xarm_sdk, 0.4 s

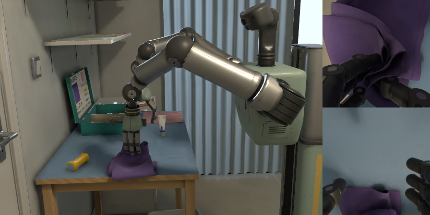R 532 -237 937, -1 1 -100, -100 3 1, 79, tips 0 -49 145, 23 47 147, 0 48 146, -23 47 147. L 557 -39 864, 1 3 -100, -16 -99 -3, 1, tips 0 3 142, 23 -3 145, 0 -16 149, -23 -2 144. Base. Camera 439 1238 1352, 0 -97 -24, -100 0 -3
right.set_servo_cartesian([531.5, -237.3, 936.7, 179.5, 0.4, -91.7])
right.set_gripper_position(533)
right.move_thumb(0.0, -49.2, 145.2)
right.move_index(23.0, 47.2, 146.5)
right.move_middle(0.0, 47.5, 146.4)
right.move_ring(-23.0, 47.2, 146.6)
left.set_servo_cartesian([557.3, -38.9, 864.3, -178.5, -0.4, -9.0])
left.set_gripper_position(8)
left.move_thumb(0.0, 2.6, 141.9)
left.move_index(23.0, -2.6, 144.6)
left.move_middle(0.0, -16.2, 148.8)
left.move_ring(-23.0, -2.0, 144.4)
base.move(0.0, 0.0, 0.0)

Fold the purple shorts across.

right.set_servo_cartesian([531.6, -237.1, 936.7, 179.5, 0.3, -91.7])
right.set_gripper_position(535)
right.move_thumb(0.0, -49.7, 145.2)
right.move_index(23.0, 47.4, 146.5)
right.move_middle(0.0, 47.9, 146.4)
right.move_ring(-23.0, 48.0, 146.4)
left.set_servo_cartesian([560.0, -21.0, 887.3, -180.7, -1.0, -8.1])
left.set_gripper_position(0)
left.move_thumb(0.0, -5.5, 137.1)
left.move_index(23.0, -0.4, 143.7)
left.move_middle(0.0, -0.1, 142.8)
left.move_ring(-23.0, 0.4, 143.4)
